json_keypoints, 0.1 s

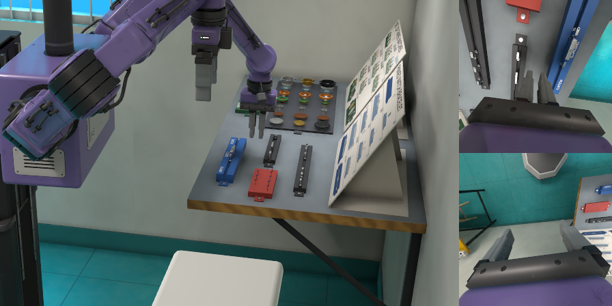R 387 -173 391, 0 0 -100, 0 100 0, 94. L 471 389 71, -1 0 -100, -100 8 1, 14. Base. Camera 530 -1562 868, -6 91 -40, 100 8 3
{"right": {"points": [387.0, -172.8, 511.3, 387.0, -229.6, 391.3, 387.0, -115.6, 391.4]}, "left": {"points": [472.0, 389.4, 190.7, 454.3, 390.8, 70.8, 488.4, 388.2, 70.6]}, "base": [0.0, 0.0, 0.000]}

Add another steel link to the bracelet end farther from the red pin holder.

{"right": {"points": [387.0, -173.0, 511.3, 386.9, -229.9, 391.3, 387.0, -115.9, 391.4]}, "left": {"points": [525.5, 411.4, 191.1, 508.4, 412.9, 71.1, 542.5, 410.3, 71.0]}, "base": [-0.1, 0.0, 0.000]}
